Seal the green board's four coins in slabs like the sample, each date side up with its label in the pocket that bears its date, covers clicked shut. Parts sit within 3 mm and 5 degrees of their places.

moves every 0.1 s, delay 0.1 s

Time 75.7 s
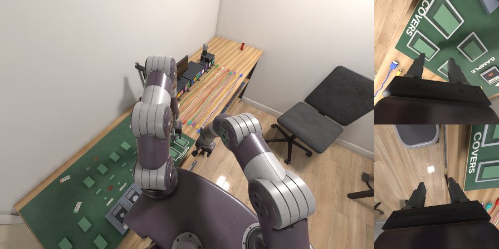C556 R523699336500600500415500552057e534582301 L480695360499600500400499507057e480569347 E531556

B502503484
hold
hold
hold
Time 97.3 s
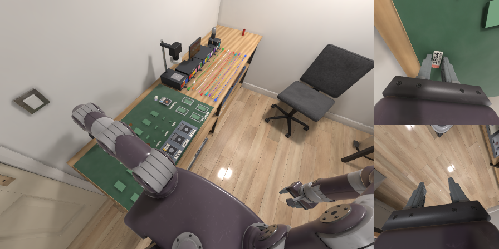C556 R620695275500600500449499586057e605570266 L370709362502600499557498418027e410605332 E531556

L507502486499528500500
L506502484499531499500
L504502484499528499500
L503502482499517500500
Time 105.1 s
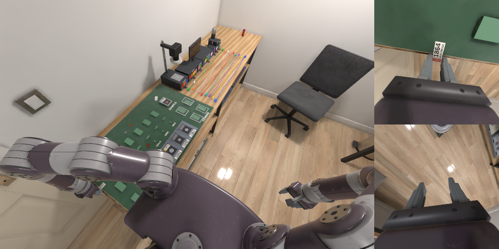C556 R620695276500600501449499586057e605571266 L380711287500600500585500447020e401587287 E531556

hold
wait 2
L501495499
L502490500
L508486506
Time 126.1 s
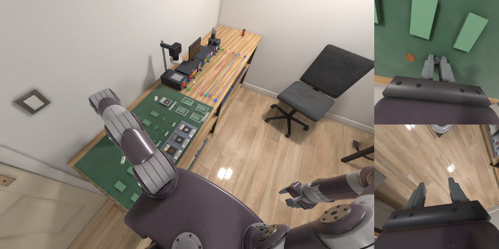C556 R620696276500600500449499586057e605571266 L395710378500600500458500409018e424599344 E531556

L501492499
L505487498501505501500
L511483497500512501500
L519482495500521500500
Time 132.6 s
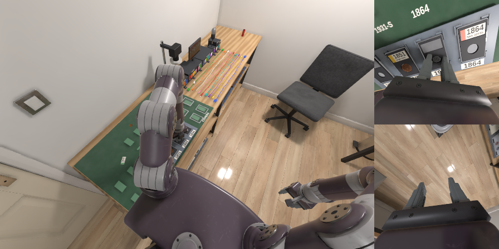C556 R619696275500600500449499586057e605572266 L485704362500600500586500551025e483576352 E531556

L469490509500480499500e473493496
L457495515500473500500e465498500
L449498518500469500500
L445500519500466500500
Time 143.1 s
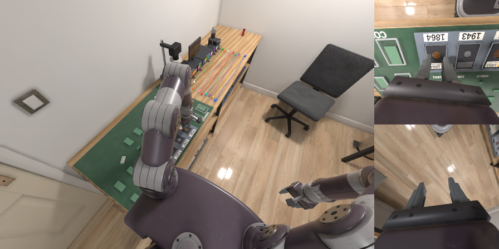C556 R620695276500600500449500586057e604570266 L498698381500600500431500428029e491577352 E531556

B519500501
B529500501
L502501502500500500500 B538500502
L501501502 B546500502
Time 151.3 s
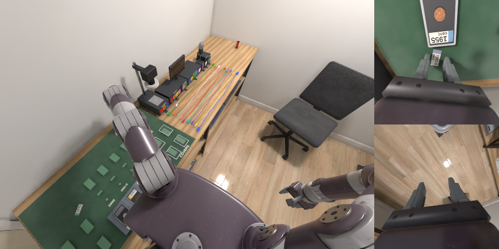C556 R620695275500600500449500586057e605570266 L407707393500600500425500434034e433601351 E531556

L501507501502502498500
L501507500
L500505499
hold
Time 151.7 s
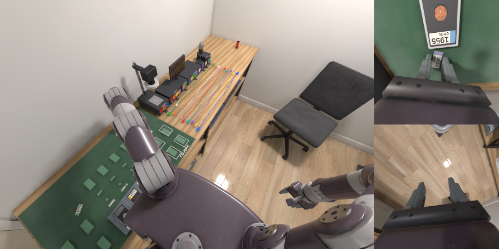C556 R620695275500600500449500586057e605570266 L407710394502600501424502436027e432603351 E531556

L501502499
L502502501501498500500
L505502503501496499500
L509502507
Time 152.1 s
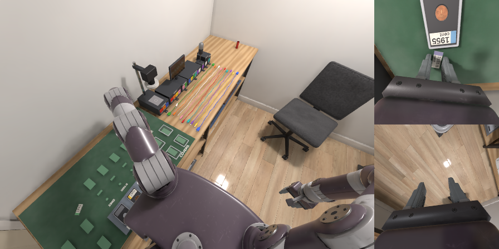C556 R620695276500600500449500586057e605570266 L407709395502600502425502433028e433604352 E531556

L513502510
L515502512501499500500
L515502511501501500500
L514502509500514499500
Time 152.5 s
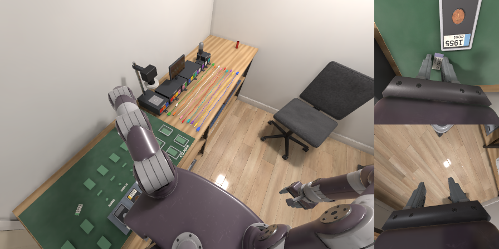C556 R620695275500600500449500586057e604570266 L413710400501600501424502436027e436605354 E531556

L513502507500528499500
L513502504501535499500
L513502502500537499500
L514502500500535499500
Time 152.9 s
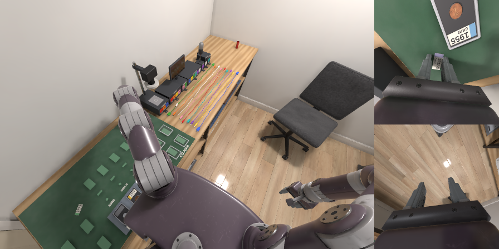C556 R620695276500600500449500586057e604570266 L418710402502600500403502476027e440606356 E531556

L516502500500530499500
L517502498500518500500
L519502497
L520502497
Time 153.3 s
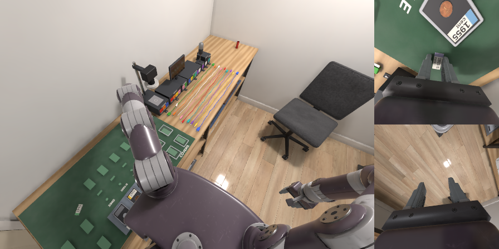C556 R620695275500600500449500586057e604570266 L426710402502600500400502504027e444603357 E531556

L520502497
L520502497
L520502497
L520502497
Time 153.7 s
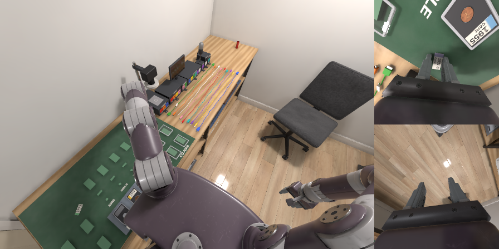C556 R620695275500600500449500586057e604570266 L435710402502600500400502504027e448600358 E531556

L520502497
L519503497
L519503498500499499500
L519503498500493498500
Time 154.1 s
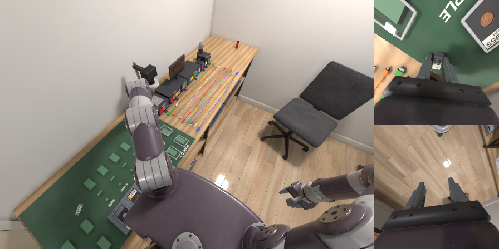C556 R620695275500600500449500586057e604570266 L442710402502600500400502504027e453598359 E531556

L518503498500487498500
L513503499500491499500
L510503498
hold
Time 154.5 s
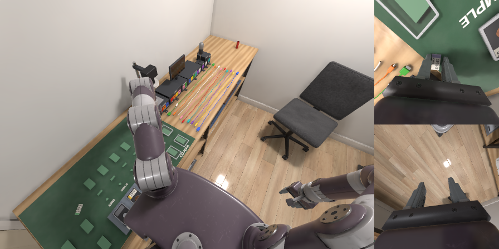C556 R620695276500600500449500586057e605570266 L447709402502600500400502492028e457597360 E531556

hold
L503503498500499499500
hold
hold
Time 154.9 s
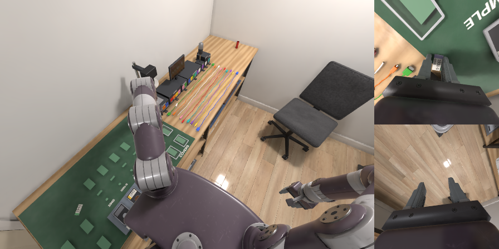C556 R620695275500600500449500586057e604570266 L448709402502600500400502491027e457597360 E531556

hold
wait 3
L499500498
L499498499
L499498502500500499500
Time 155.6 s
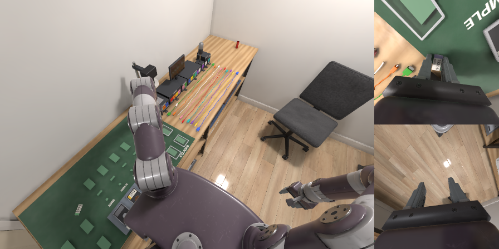C556 R620695275500600500449500586057e604570266 L448709402502600500400502491027e457597359 E531556

L499498506
L500501504
L501503501500501500500
L502503499500505500500
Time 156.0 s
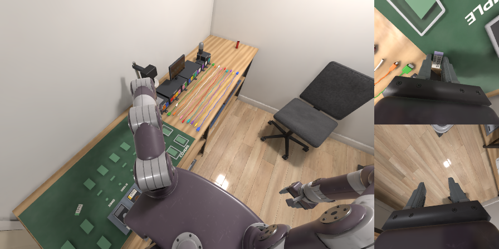C556 R620695275500600500449500586057e604570266 L448709404503600500400503493027e457599360 E531556

L504503499500511500500
L508503498500520499500
L510503497500527499500
L511503494500530499500
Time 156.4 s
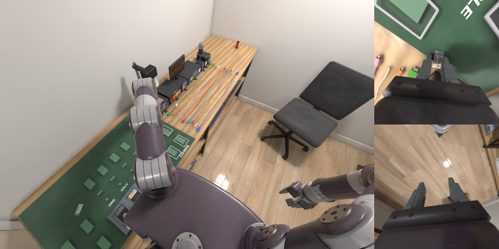C556 R620695275500600500449500586057e604570266 L450710404502600499402502519027e458598360 E531556

L510503493499530499500
L507503494499523500500
L505503496500515500500
L502501497501508501500
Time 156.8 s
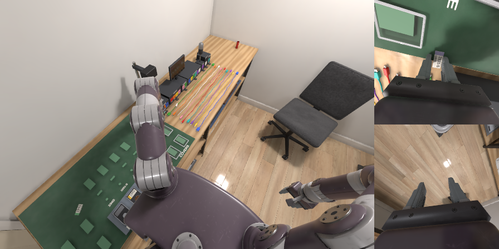C556 R620695275500600500449500586057e604570266 L454709402501600499414502552027e460597361 E531556

L500499497501503502500
L500498498
hold
hold
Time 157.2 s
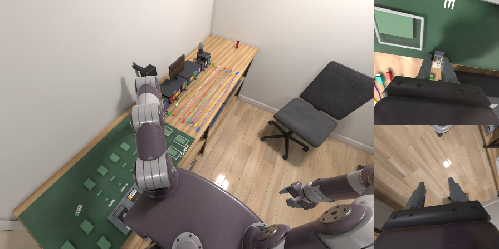C556 R620695275500600500449500586057e604570266 L454709401500600500416500554027e461596360 E531556

hold
hold
L499499499
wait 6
L504499505
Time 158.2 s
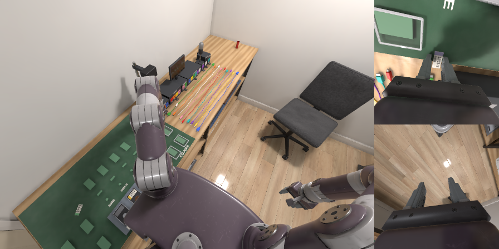C556 R620695275500600500449500586057e604570266 L453709401500600500416500554027e461596360 E531556

L508499512
L508499512
L505499507
L502499503
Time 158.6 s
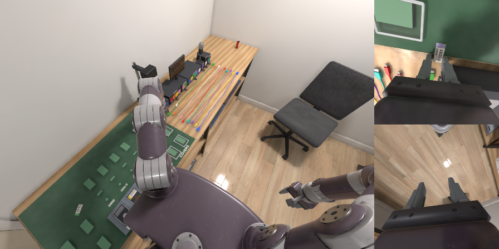C556 R620695275500600500449500586057e604570266 L456709406500600499416500554027e463599361 E531556

L501499500
hold
hold
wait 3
L499500499
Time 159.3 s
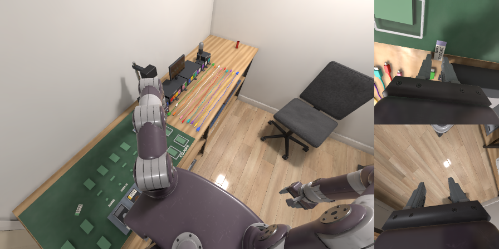C556 R620695275500600500449500586057e604570266 L457709406500600500416500554027e463599361 E531556

L498500499
L498501499
L499501500
hold
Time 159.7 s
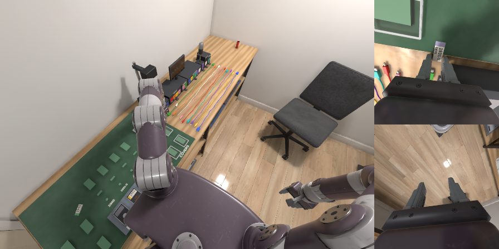C556 R620695275500600500449500586057e604570266 L456710407500600499416500554027e463600361 E531556

L500499499
L500499499501500500497
hold
L500499499500500500497
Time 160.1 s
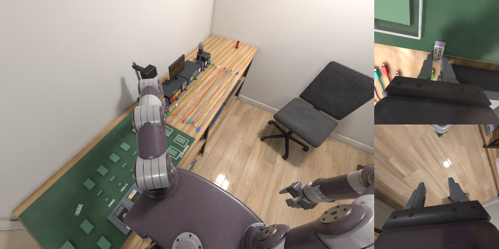C556 R620695275500600500449500586057e604570266 L456710407500600500416500554021e463600361 E531556

hold
L500499499500500500497
hold
hold
L500493499500500500496
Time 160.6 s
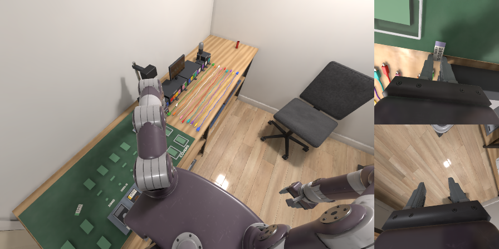C556 R620695275500600500449500586057e604570266 L456710407500600500416500554020e463600361 E531556

L500486499500500500509
L500474498
L500466498
L500476499
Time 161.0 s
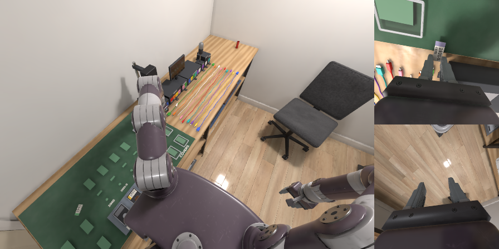C556 R620695275500600500449500586057e604570266 L456702406500600500416500554020e463591360 E531556

L500491499
hold
hold
hold
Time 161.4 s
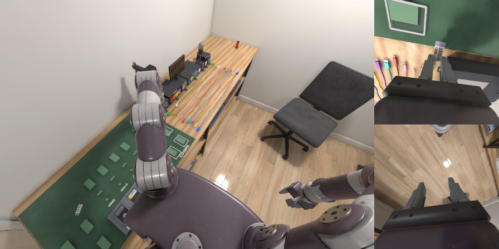C556 R620695275500600500449500586057e604570266 L456698406500600500416500554020e463590359 E531556

hold
B495500500
B487500500
B477500500
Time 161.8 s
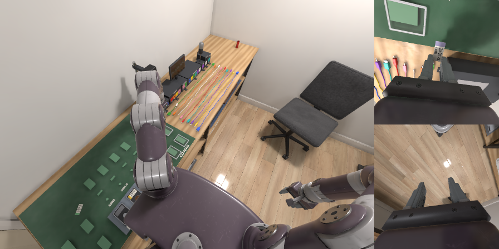C556 R619695274500600500449500586057e603570264 L455699406499600499416500554020e462590358 E531556

B468500500
B460500500
B453501500
B446501500
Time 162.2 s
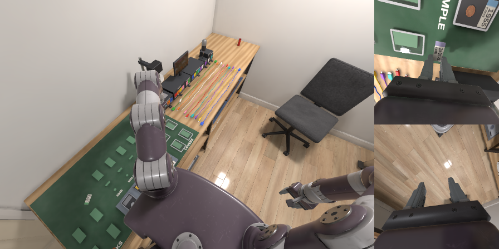C556 R619695275500600500449500586057e605570268 L455698406500600500416500554020e464590361 E531556

B441500500
B437500500
B434500500
B433501499
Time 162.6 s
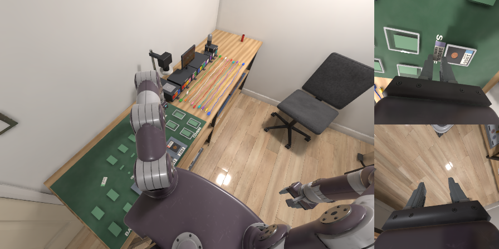C556 R619695275500600500449500586057e604570266 L456698406500600500416500554020e463590359 E531556

B432501499
B433500500
B436500500
B440501500
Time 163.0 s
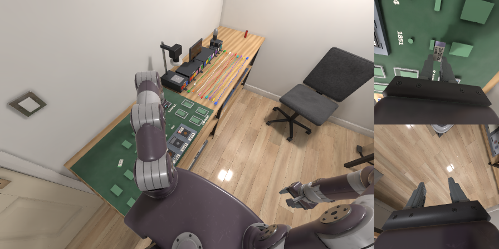C556 R620695275500600500449500586057e605570266 L456698407500600500416500554020e464590360 E532556

B445501500
B451500500
B458500500
B466500500
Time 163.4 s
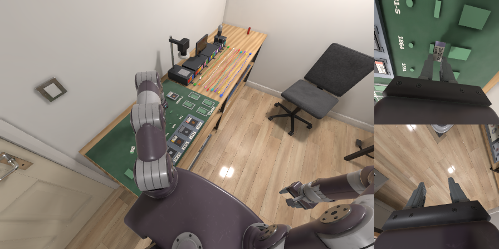C556 R620695276500600500449500586057e605570267 L456698407500600500416500554020e464590360 E532556

B474500500
B483500500
B493500500
hold
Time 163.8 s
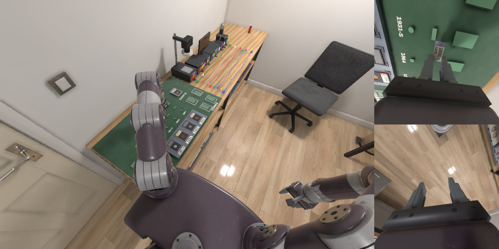C556 R620695276500600501449500586057e605570267 L456698407500600500416500554020e464590361 E532556

hold
hold
hold
hold
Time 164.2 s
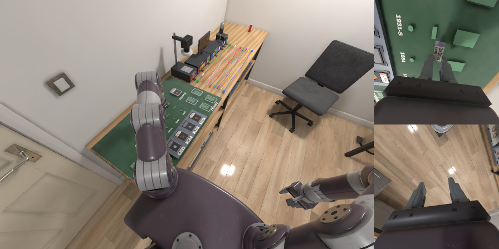C556 R620695275500600500449500586057e604570266 L456698406500600500416500554020e463590359 E531556

L503499490
L508501481
L513501469
L517500458
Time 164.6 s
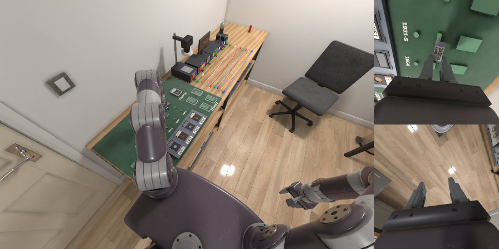C556 R620695275500600500449500586057e604570265 L460699396499600500416499554020e465585357 E531556

L520499450
L522499446
L522501445
L521502446
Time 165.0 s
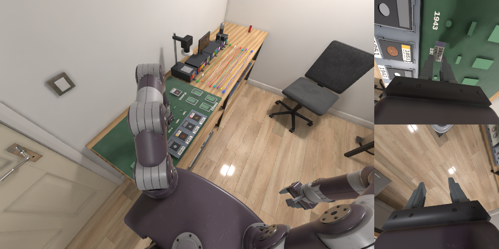C556 R620695275500600500449500586057e604570266 L469699376499600501416499554020e470576352 E531556

L518504454
L514506464
L509507476
L505506486500499499500
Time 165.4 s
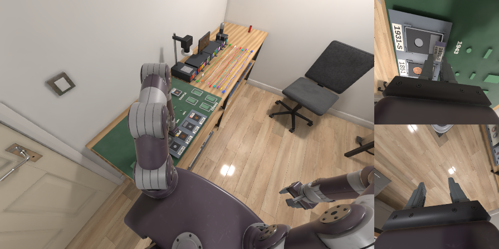C556 R620695275500600500449500586057e604570266 L475702361500600500416500554020e475575349 E531556

L502503493
hold
hold
hold
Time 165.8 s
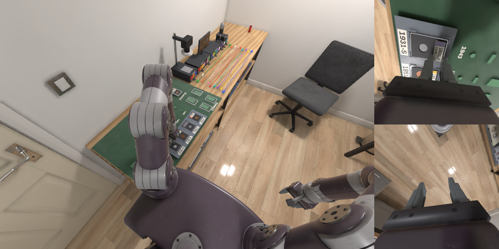C556 R620695275500600500449500586057e604570266 L475702359500600500415500553020e475576349 E531556

hold
L500500500
hold
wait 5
L500502500
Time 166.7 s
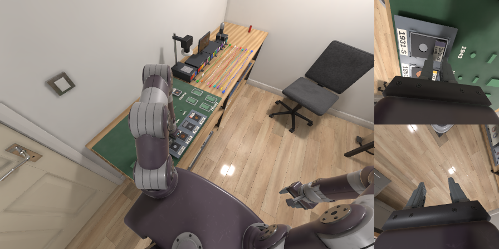C556 R620695275500600500449500586057e604570266 L475703359500600500415500553020e475576349 E531556

L500505500
L500504500
L499503499
hold
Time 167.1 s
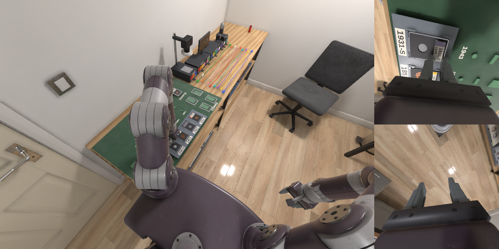C556 R620695275500600500449500586057e604570266 L475705359500600500415500553020e475578350 E531556

L500500499500500500510
L500499500500500500506
hold
hold
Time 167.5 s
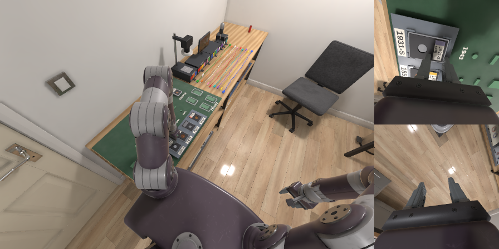C556 R620695275500600500449500586057e604570266 L476705359500600500415500553026e475578350 E531556

hold
hold
L500495499
L498490498
Re501500500 L491487498500498500500e493489490
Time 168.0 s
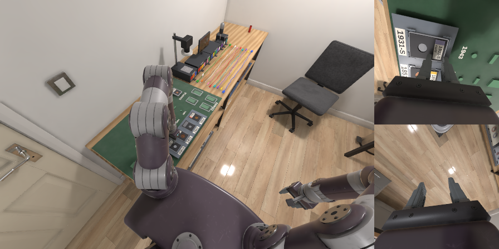C556 R620695275500600500449500586057e604570266 L475703359500600500415500553026e475576349 E531556

L483486498500495500508e486488488
Re501500500 L472490498500492500500e477492491
L461496498500490500500
L453501497500488500500
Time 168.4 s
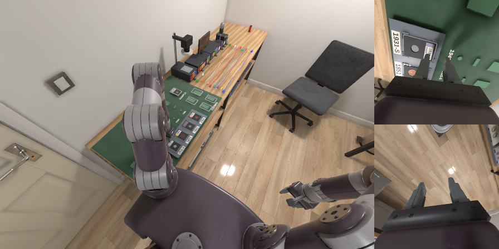C556 R620694275500600500449500586057e604569266 L464698359500600500410500543034e465572345 E531556

L449504496500486500500
L448506496500486500500
L448506496500486501500
L448506496500486501500
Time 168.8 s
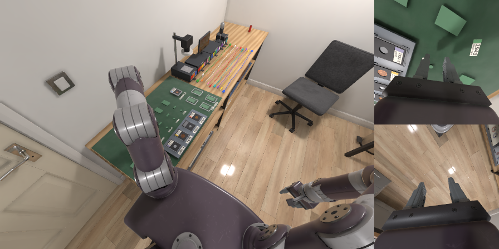C556 R620694275500600500449500586057e605569266 L442700357501600500403501523034e448575342 E531556

L449507495500487501500
L457507496500489501500
L467506496500491501500
L478506498500494501500
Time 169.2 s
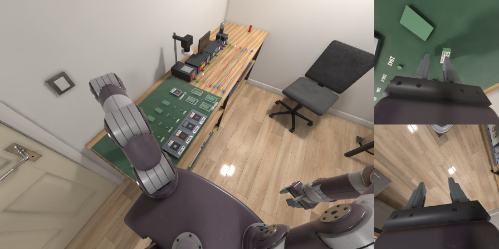C556 R620694275500600500449500586057e605569266 L423704356501600500400501506034e436580339 E531556

L488506498500497501500
L495503499
L498500500
L500499499500499500500
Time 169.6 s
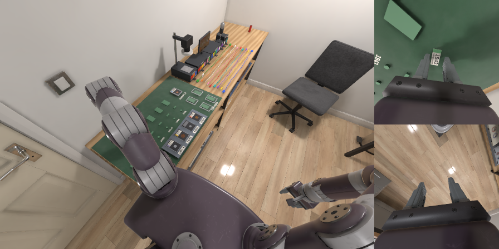C556 R620694275500600500449500586057e605569266 L420705356500600500400500504034e433582339 E531556

L500499499
L500499499500500500500
hold
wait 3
L501504499500501502492
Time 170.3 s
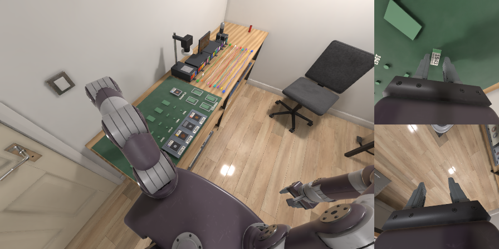C556 R620694275500600500449500586057e605569266 L420705356500600500400500503034e433582339 E531556

L502509499500502504500
L503508499
L501505499
L500503499
